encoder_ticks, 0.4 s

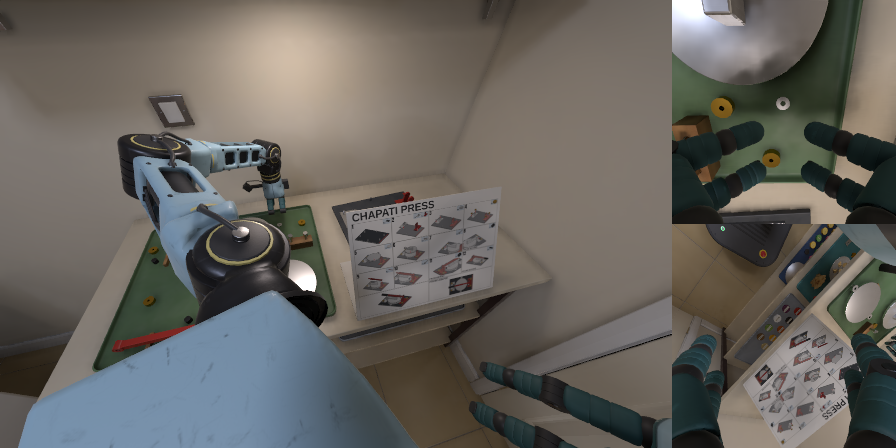R joints 143 45 -105 137 -45 59 144, 263 -25 1157, 1 39 -92, -48 81 34, 112, tips 19 -66 131, 19 66 131, -19 66 131, -19 -66 131. L joints 77 111 -102 79 -80 67 38, 212 686 897, -1 0 -100, 30 95 0, 28, tips 19 22 109, 19 -22 109, -19 -22 109, -19 22 109. Torso joints 734. Base. Head 60 46. Camera 92 73 1435, 35 60 -72, 87 -50 0
3673,2566,848,3609,1532,2715,3685,112,19,-66,131,19,66,131,-19,66,131,-19,-66,131,2923,3315,884,2948,1135,2813,2480,28,19,22,109,19,-22,109,-19,-22,109,-19,22,109,734,0,0,2048,2730,2568

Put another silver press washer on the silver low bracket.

3672,2564,848,3608,1533,2715,3685,112,19,-66,131,19,66,131,-19,66,131,-19,-66,131,2920,3296,854,2939,1144,2779,2485,28,19,22,109,19,-22,109,-19,-22,109,-19,21,109,734,0,0,2048,2730,2568
